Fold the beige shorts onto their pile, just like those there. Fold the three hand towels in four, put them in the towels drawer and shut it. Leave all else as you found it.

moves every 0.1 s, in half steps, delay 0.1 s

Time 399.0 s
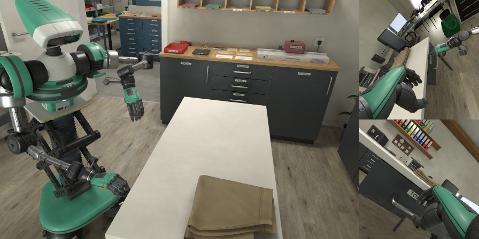C528 R443700464560579485576438481032t515525624i521569625m504574626r488569621l473572609e320669509 L450645534514599497470507595041t515481624i521426625m504425625r488425622l473423609e453607642

Rm500497499e494500499
hold
Rm500499500
hold
R500498500
R497494502t500494500i500506500m500506500r500506500l500506500e497500499 Lt500505500i500495500m500495500r500494500l500494500
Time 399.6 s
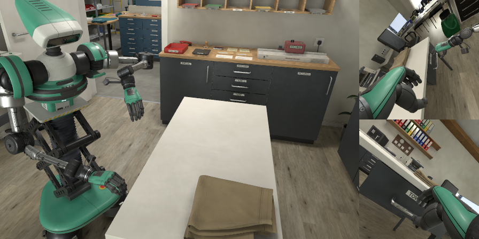C528 R442699464560579485576438481029t515525624i521569625m504569625r488569621l473572609e319669509 L450645534514599497470507595041t515481624i521426625m504425625r488425622l473423609e453607642

R491490504t500488500i500512500m500512500r500512500l500512500e489500502 Lt500511500i500489500m500489500r500489500l500489500
R479482504499500503500t500484500i500516500m500515500r500516500l500516500e478502502 Lt500516500i500485500m500485500r500486500l500488500
R466470506500500504500t500482500i500517500m500517500r500515501l501512499e470504509 Lt500515500i500485500m500485500r500486500l500490499
R456462509502500506500t500485500i500514500m500514500r500514500l501508498e465504520 Li500491500m500491500
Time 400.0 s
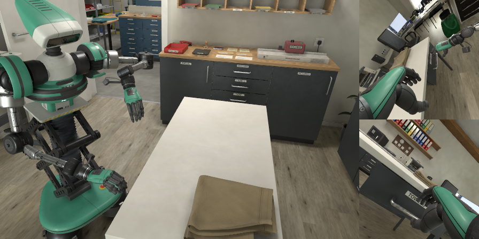C528 R439696465559579485577439481057t515511624i521583625m504583626r488583622l472587610e315670510 L450645534514599497470507595067t515494625i521412626m504412625r488412622l472410609e453607642

R454456510503500505500l500507497 Ll500495498
R453454509502500506500
R453454509502500506500 Ll500498499
R454452506502500506500
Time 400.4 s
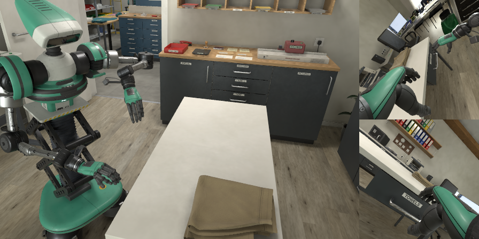C528 R429687467556582486579443480080t515499624i521594625m504594626r488594621l473592608e307670515 L450645534514599497470507595080t515501625i521406626m504406625r488406622l472405607e453607642

R456450505503500508500
R458450505503500508500
R459450503502500511500l499503499
R461448502502500511500
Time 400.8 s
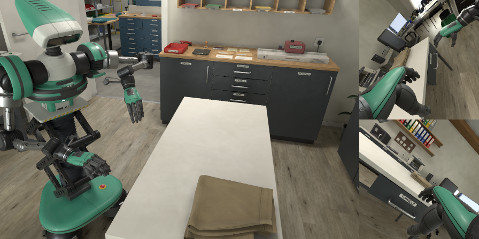C528 R419677468551585487582447479080t515499624i521594625m504594626r488595621l473593608e302669515 L450645534514599497470507595080t515501625i521406626m504406625r488406622l473407608e453607642

R461446502502500511500
R461448502504500509500
R464448499504500509500e498496482
R470456498503500508500
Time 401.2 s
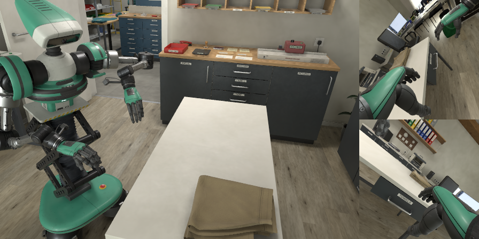C528 R410666468544589489586454478080t515499624i521594625m504594626r488595621l473595607e300668512 L450645534514599497470507595080t515501625i521406626m504406625r488406622l473407608e453607642

R481470500502500506500
R491484501
hold
R499498498
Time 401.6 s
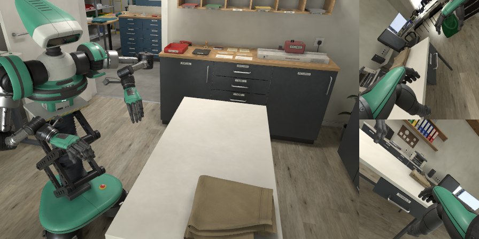C528 R407660468541591489588458478080t515499624i521594625m504594626r488595621l473595607e300668510 L450645534514599497470507595080t515501625i521406626m504406625r488406622l473407608e453607642

hold
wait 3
R502502499
hold
hold
